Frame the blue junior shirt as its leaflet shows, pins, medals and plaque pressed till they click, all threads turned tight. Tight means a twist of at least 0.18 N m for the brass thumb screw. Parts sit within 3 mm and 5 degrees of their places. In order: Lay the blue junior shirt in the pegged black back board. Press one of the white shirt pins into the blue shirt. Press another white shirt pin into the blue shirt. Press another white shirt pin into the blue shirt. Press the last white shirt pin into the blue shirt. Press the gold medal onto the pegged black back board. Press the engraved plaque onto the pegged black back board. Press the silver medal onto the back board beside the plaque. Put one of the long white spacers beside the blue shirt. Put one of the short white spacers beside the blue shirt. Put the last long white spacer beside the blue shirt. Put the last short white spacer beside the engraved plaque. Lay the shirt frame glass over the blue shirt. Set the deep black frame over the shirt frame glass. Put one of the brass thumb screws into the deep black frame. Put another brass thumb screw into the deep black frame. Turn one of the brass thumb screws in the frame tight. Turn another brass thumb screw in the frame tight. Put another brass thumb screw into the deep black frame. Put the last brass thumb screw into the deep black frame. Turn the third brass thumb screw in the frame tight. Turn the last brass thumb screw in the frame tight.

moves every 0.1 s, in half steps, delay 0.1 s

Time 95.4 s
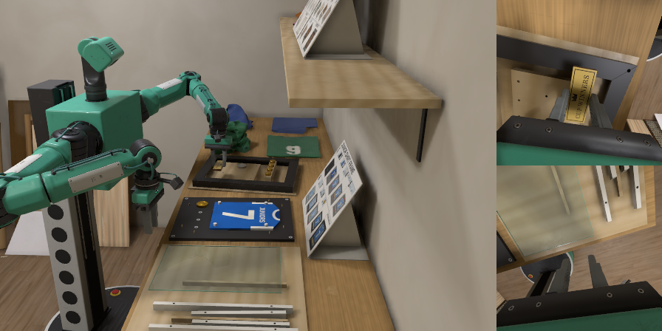C521 R434656542500600500482500402030e350619504 L468683726500600501401500513034e439608809

L480498398498496501500e597472414
L480498398499496498500e592478410
L482500397499496498500e586484402
L482500397498496501500e579488398
L480498398498496501500e570492396
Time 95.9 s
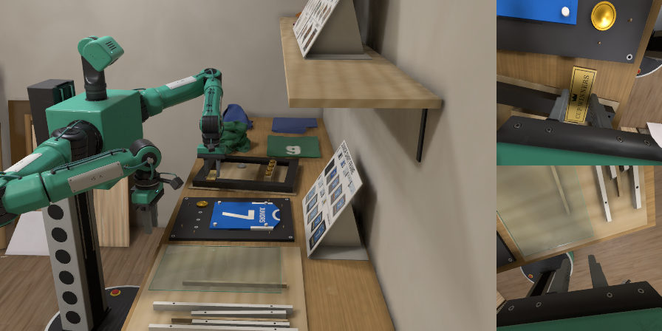C521 R434656542500600500482500402030e350618505 L464684700501600501400501509034e459603789

L480496398497496499500e561494390
L480500398499496498500e555496384
L482500400500496500500e546500385
L482498400498496501500e536500388
L482500404498496501500
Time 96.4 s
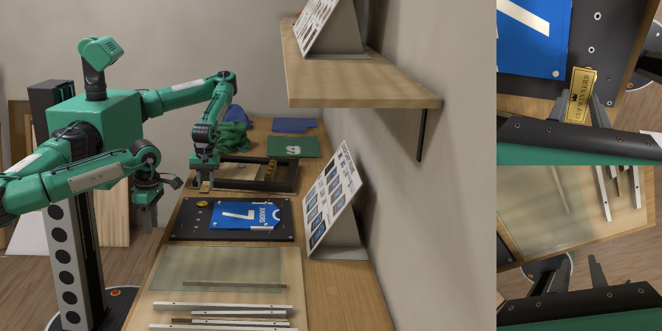C521 R434657542500600500482500402030e350619505 L459684672501600501400501506034e476601759

L485514416
L486530432499498498500
L489540454
L494542473
L497534488
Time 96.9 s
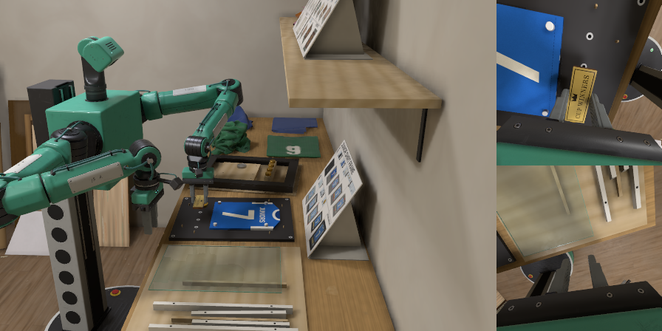C521 R434657542500600500482500402030e350619505 L456691650501600501400501503034e481607733

L498520494
L499508498
L498502501
hold
hold
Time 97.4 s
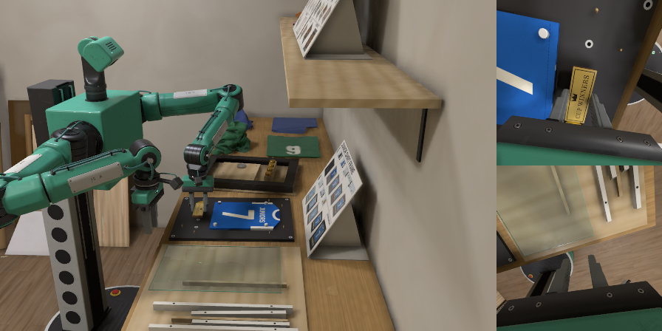C521 R434657542500600500482500402030e350619505 L455695648501600500400501503034e482609732

hold
hold
L499498503
L499498506
hold
L499498503
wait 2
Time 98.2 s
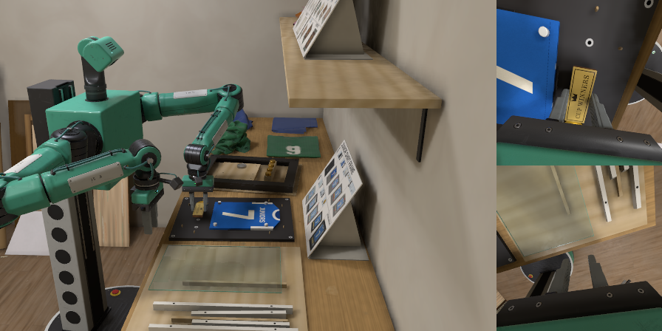C521 R434657542500600500482500402030e350619505 L456695649501600500400501503034e482609732

L497508502
L498518504
L498522504
L498520501e501510494
L498518501e501508494
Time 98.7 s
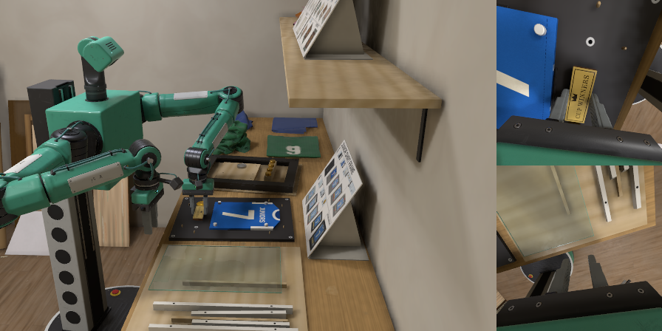C521 R434657542500600500482500402030e350619505 L455699649501600500400501503034e482612732

L499520503e502514499
L499522503e501514494
L499528503
L499530503
hold
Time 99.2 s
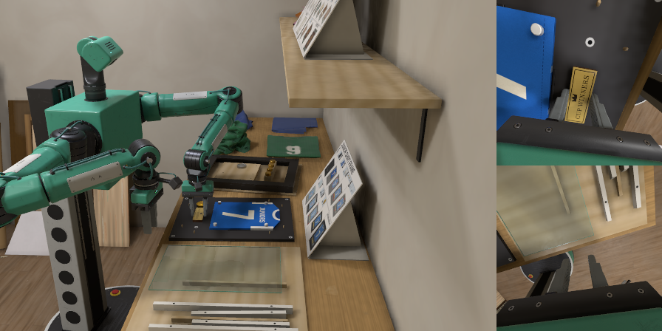C521 R434656542500600500482500402030e350619504 L455700649501600500400501503035e482612731

hold
L499518503
L499508503
L499502503
L499498503500500500513
hold
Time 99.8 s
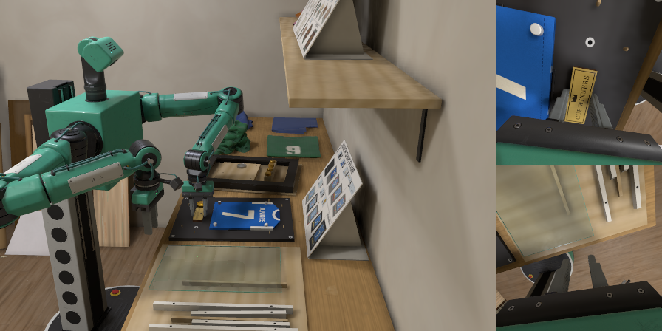C521 R434657542500600500482500402030e350619504 L455701649501600500400501503043e482612731

hold
hold
L498494504
L498478504
L501460504
L503440515500498500500
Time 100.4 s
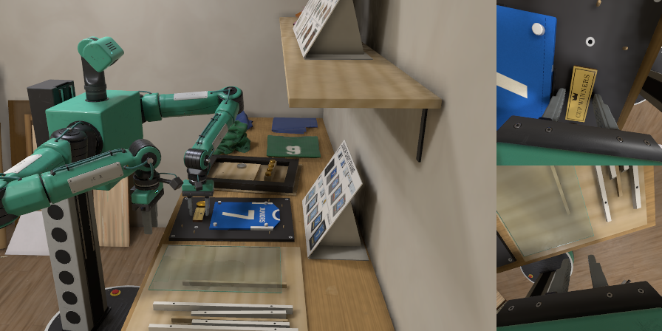C521 R434656542500600500482500402030e350619504 L455697649501600500400501503047e482610732

L506428527500496500516e492454539
L514440546500490500500e489460555
L518462563500482500500e486474574
L524484583500472500500e481490591
L530496596500464500500e474496606
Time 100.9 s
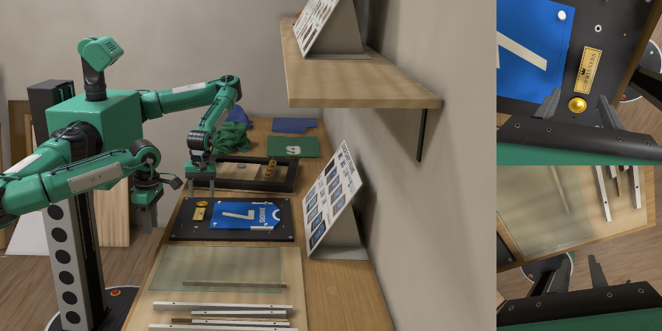C521 R434656542500600500482500402030e350618505 L459684660501600500400501492063e478601750

L532500603500462500500e466502611
L531500604500462500500e457504610
L530500603500462500500e451506607
L531500602500462500500e445508601
L532498603501462502500e440510597
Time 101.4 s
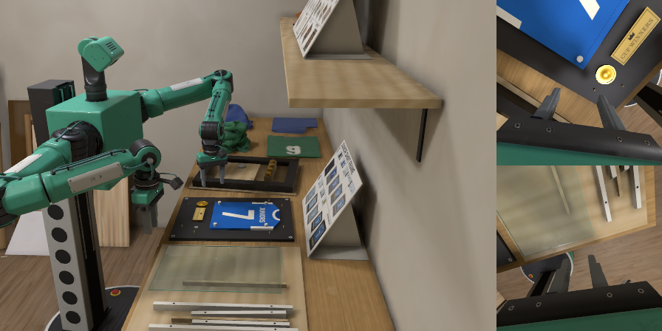C521 R434656542500600500482500402030e350619505 L468684688501600500409501458063e465602780

L531500604501462502500e435512591
L531500604502460499500e430514587
L532500603502460499500e429516578
L531500602502462499500e430518568
L531500602500462500500e428518562
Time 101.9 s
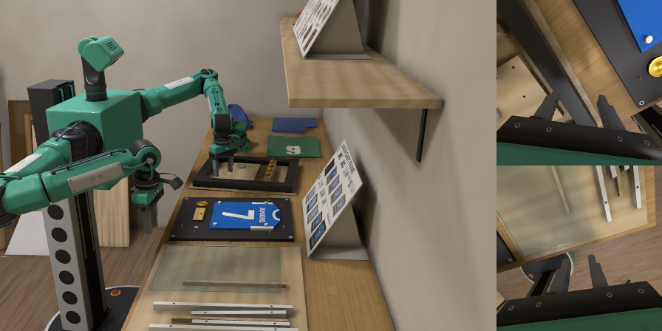C521 R434656542500600500482500402030e350618505 L477684716500600500431500428063e446606803

L532500603500462500500e430520554
L532498603502462499500e433518547
L531500602502462499500e439516538
L531500602500462500500
L529500598500464500500
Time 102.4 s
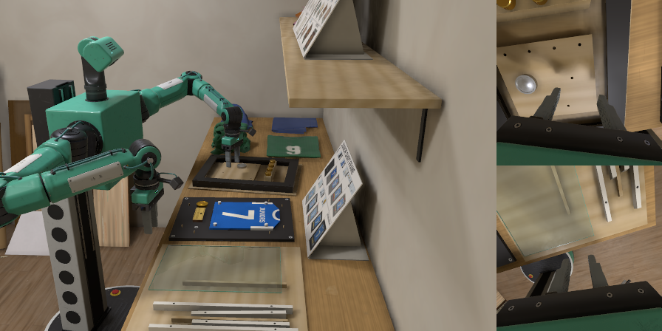C521 R434656542500600500482500402030e350619505 L485684741500600500458500409063e430610815

L526500591502468499500
L522508574502476499500
L518514556502484499500
L511514538
L505512523
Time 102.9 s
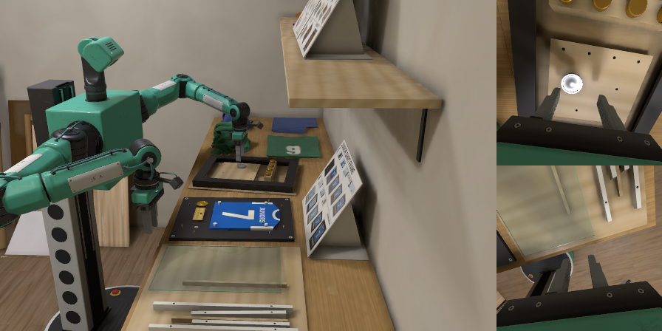C521 R434656542500600500482500402030e350619504 L491686763500600500483500402063e419615820

L501506509500500500500
hold
hold
hold
hold
L498498497
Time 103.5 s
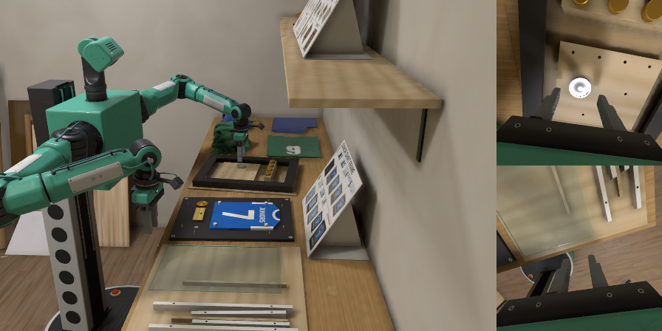C521 R434656542500600500482500402030e350619504 L492688766500600500483500401063e418616820

hold
hold
hold
L499514498
L499530498
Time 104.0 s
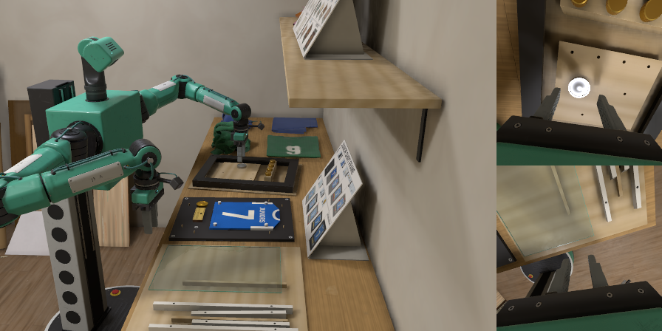C521 R434656542500600500482500402030e350619504 L492688765500600500483500401063e419616820

L500534500
L498532501
L498526501e511496495
L498518501
L497508499500500500500
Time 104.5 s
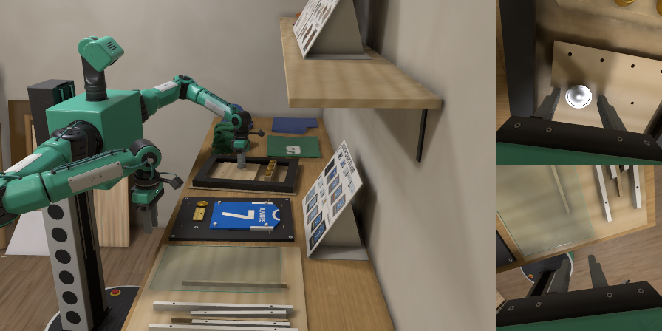C521 R434656542500600500482500402030e350619505 L493696765500600500483500401063e421616819

hold
hold
L498496501500500500460
L498498501500500500460
L498498501500500500460
L497498499500500500460
